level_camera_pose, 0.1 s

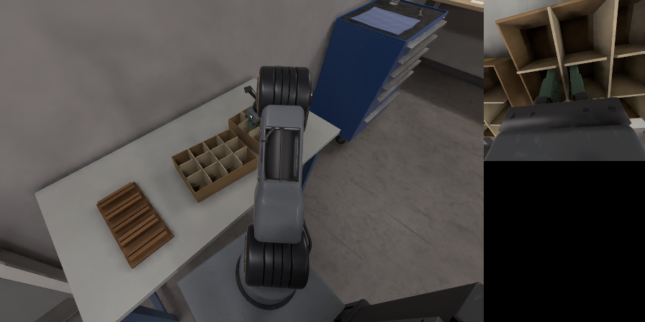R 51 629 687, -22 94 25, 75 0 66, 21. Base. Camera 698, 0 79 61, 100 0 0
R513657422478594525575500566021 B500500500

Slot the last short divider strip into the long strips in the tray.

R513651421478594525575500566026
